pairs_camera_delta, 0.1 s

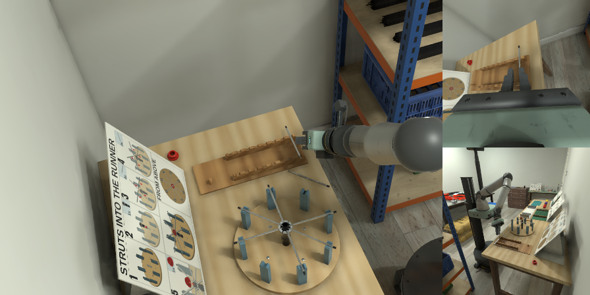R 217 -18 1563, -47 -2 88, 88 2 47, 11. Base. Camera 1313, -11 -61 -79

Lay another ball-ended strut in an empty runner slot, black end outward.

position x=-6 y=-1 z=+1 rotation rx=+4.5 ry=+6.9 rz=-4.0 | base forward=+0 left=+0 turn_left=+0.0
